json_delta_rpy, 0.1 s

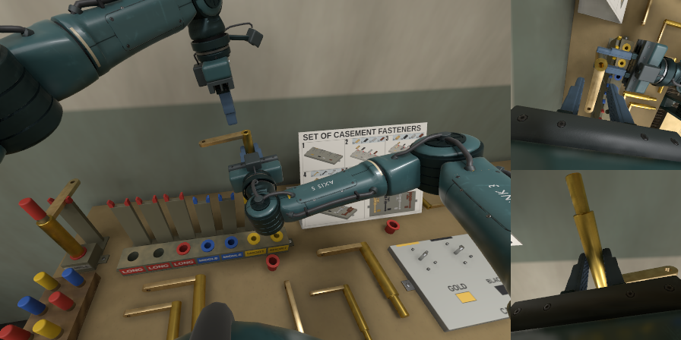R 558 -71 267, 100 -1 -1, 1 98 -18, 23. L 563 -30 365, 1 -18 -98, -100 2 -1, 36. Base. Camera 114 -12 571, 76 -13 -64, -16 -99 0

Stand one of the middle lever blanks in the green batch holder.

{"right": {"grip": 0.01}, "base": {"forward": -1.6, "left": -7.1, "turn_left": 0.0}}
